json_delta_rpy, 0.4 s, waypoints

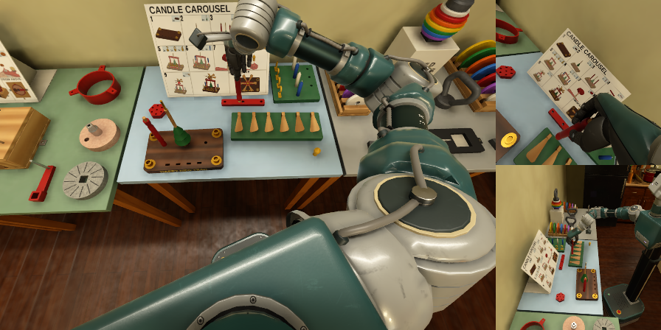R 555 -184 1049, 2 0 -100, 99 -12 2, 10, tips 15 34 124, 21 57 125, 4 60 125, -13 54 122, -27 55 109. Base. Camera 108 -29 1448, 38 -16 -91, -40 -92 0

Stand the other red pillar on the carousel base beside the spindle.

{"arm": {"position": {"x": -38.5, "y": 110.6, "z": -34.2}, "rotation": {"roll": 0.2, "pitch": 0.3, "yaw": 12.7}, "grip": 0.00, "thumb": {"thumb_x": 0.0, "thumb_y": 4.0, "thumb_z": -1.0}, "index": {"index_x": -1.0, "index_y": -1.9, "index_z": -1.0}, "middle": {"middle_x": 0.5, "middle_y": -1.9, "middle_z": -0.9}, "ring": {"ring_x": 0.0, "ring_y": -0.1, "ring_z": 0.0}, "little": {"little_x": 0.1, "little_y": 0.0, "little_z": 0.0}}}
